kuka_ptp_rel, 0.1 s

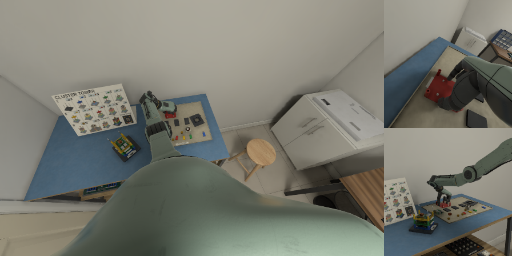R joints -13 48 33 -39 -82 115, 783 26 24, 21 0 -98, -1 -100 0, 39, tips 20 16 149, 20 96 150, 8 53 79, -13 49 71. Torso joints 719. Base. Camera 97 -14 834, 52 -11 -85, -20 -98 0

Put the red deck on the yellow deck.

PTP_REL {A1 -0.01, A2 -0.73, A3 3.03, A4 0.14, A5 -1.78, A6 -1.43}
GRIP(24.4)
SET_middle({middle_x 0.0, middle_y 1.1, middle_z -1.7})
SET_ring({ring_x 0.0, ring_y 0.8, ring_z -1.9})
